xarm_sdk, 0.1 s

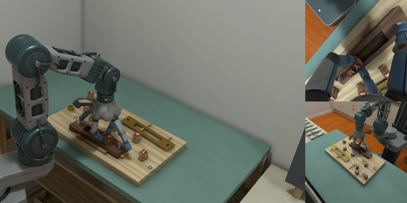R 494 -26 82, 4 5 -100, 98 17 5, 20, tips 0 -18 157, 116 0 144, 0 21 157, -116 0 144. Camera -205 -935 956, 61 59 -53, 74 -67 10
arm.set_servo_cartesian([493.9, -26.1, 82.0, 177.1, -2.2, 99.9])
arm.set_gripper_position(107)
arm.move_thumb(0.0, -18.3, 157.5)
arm.move_index(116.3, 0.0, 144.3)
arm.move_middle(0.0, 20.9, 157.1)
arm.move_ring(-116.4, 0.0, 144.3)

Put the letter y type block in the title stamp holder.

arm.set_servo_cartesian([494.1, -26.1, 82.0, 177.1, -2.2, 99.9])
arm.set_gripper_position(119)
arm.move_thumb(0.0, -20.3, 157.5)
arm.move_index(116.8, 0.0, 143.8)
arm.move_middle(0.0, 22.9, 157.1)
arm.move_ring(-116.8, 0.0, 143.8)
